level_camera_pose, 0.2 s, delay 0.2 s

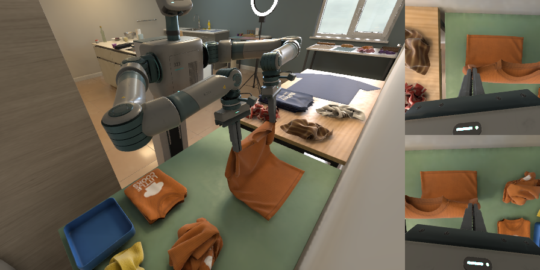R 116 451 555, 16 98 -15, -81 4 -59, 4. L 314 452 760, 15 98 -15, -56 -3 -82, 4. Base. Camera 699, -2 57 82, 100 4 0
R529613389516598485419504441004 L578613440515598485444497418004 B500500500

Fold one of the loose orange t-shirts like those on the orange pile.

R520625397511599489419503441000 L570625448511599489443497418000
